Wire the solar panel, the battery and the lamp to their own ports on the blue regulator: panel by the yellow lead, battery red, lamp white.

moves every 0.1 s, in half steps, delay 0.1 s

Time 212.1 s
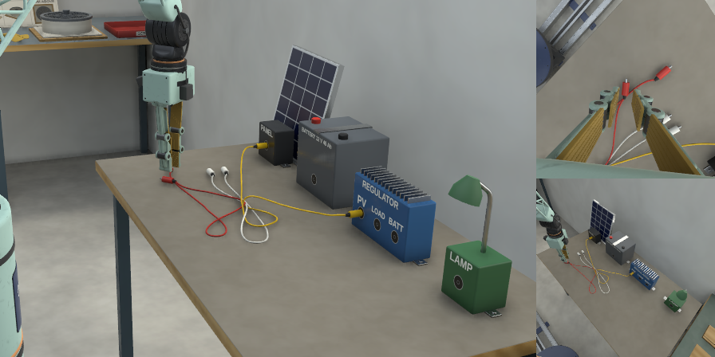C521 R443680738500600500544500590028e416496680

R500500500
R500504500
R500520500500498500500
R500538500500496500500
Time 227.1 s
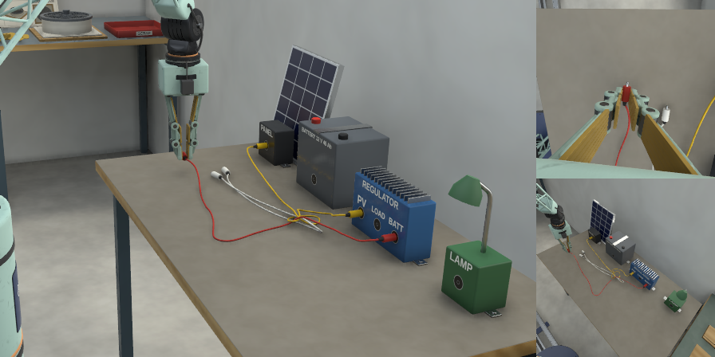C521 R453678760500600500597500522014e420506687

R563480461499538502500
R566490461498538499500
R566494461498538499500
R566494458498538499500
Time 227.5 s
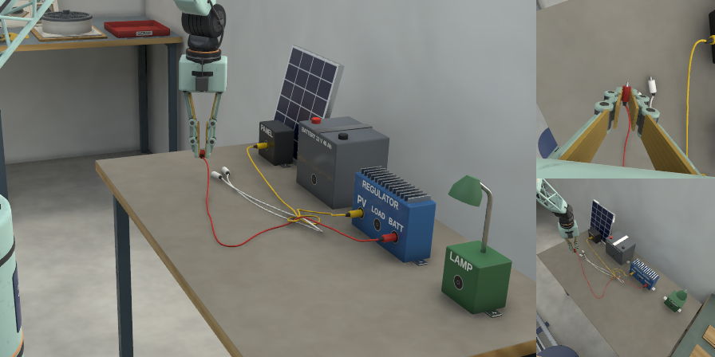C521 R466675752499600501600501495014e428504681

R566494458498540499500
R565496460498540499500
R566494461498538499500
R567494459499538497500
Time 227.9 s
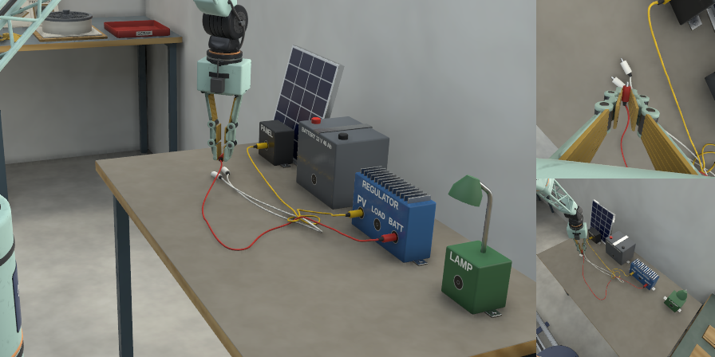C521 R480674743499600500594501467014e436503676

R567494459499538497500
R565494460498538499500
R565494460498538499500
R565496460498538499500
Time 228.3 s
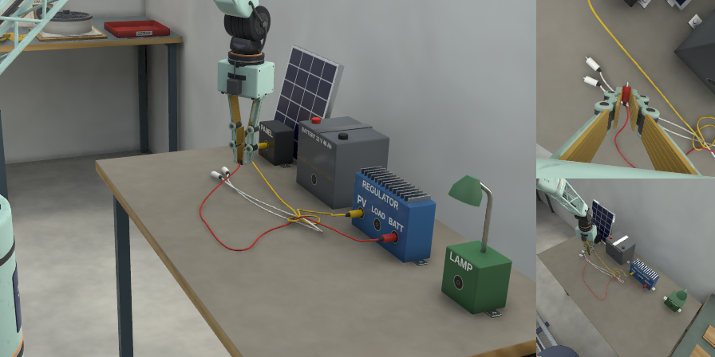C521 R494673735499600500581501442014e444503670

R565498460499538497500
R566502458498538499500
R564504457498538499500
R561514454498538499500
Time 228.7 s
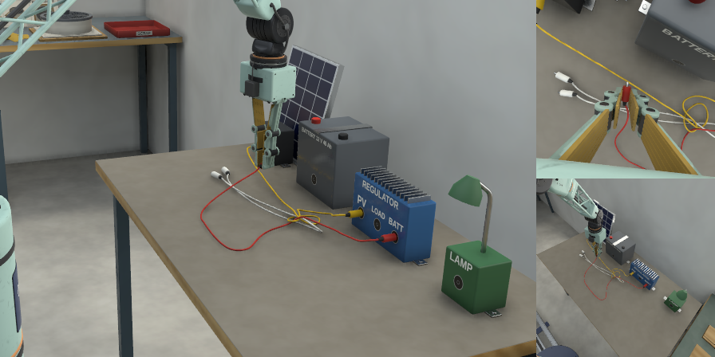C521 R507673726499600500562501422014e452505664

R558522455499536497500
R559526463499530497500
R560526473499522497500
R555518492499512497500
